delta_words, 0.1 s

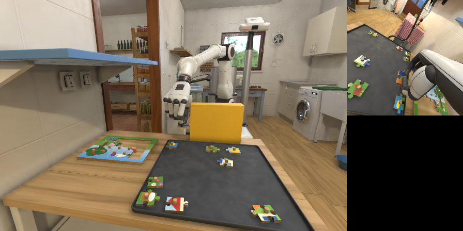R 39 238 718, 0 100 -5, -33 -5 -94, 0, tips 25 51 154, 26 78 156, 9 64 89, -14 61 79, -31 60 72. Base. Camera 377, 0 26 97, 100 1 0

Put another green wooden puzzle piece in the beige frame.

R left 47 down 3 away 13 cw 14 tipleft 1 open 1t501507497i501495497m500500500r500500500l501500500
